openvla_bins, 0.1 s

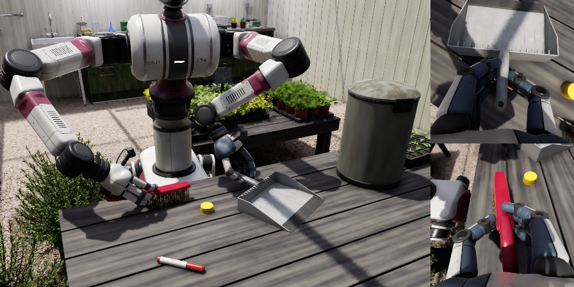R -193 139 1085, 71 42 57, 45 34 -82, 26, tips 0 -19 144, 23 8 143, 0 25 147, -23 15 145. L 93 108 1186, 51 86 -7, -61 31 -73, 14, tips 0 18 144, 23 -10 146, 0 -14 147, -23 -7 146. Camera 608, 0 -92 -39

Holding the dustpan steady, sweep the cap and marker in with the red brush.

129 121 125 129 137 125 23 128 128 128 128 128 128 128 128 128 128 128 128 135 127 131 129 138 132 0 128 128 128 128 128 128 128 128 128 128 128 128
